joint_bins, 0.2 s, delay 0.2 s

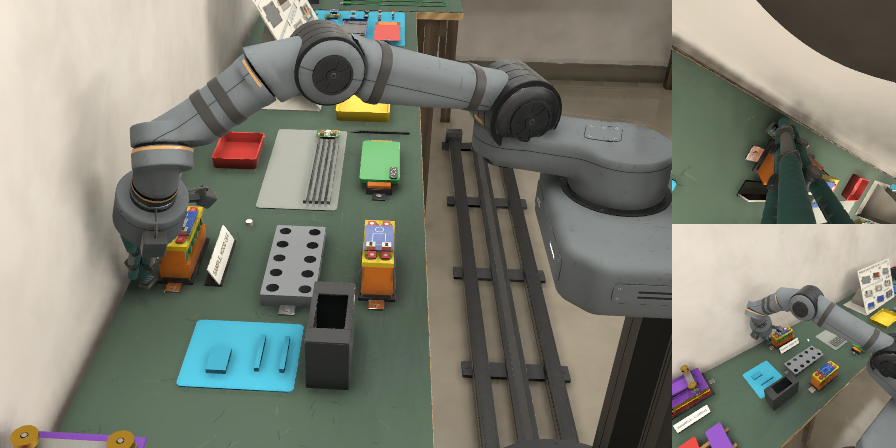R joints 15 -34 65 57 -47 58 -58, 769 23 28, 31 -31 -90, 92 -11 36, 3. Torso joints 721. Base. Camera 388 1011 762, 6 -84 -54, -100 -7 0

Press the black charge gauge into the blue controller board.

128 128 128 128 128 128 128 12 128 128 128 128
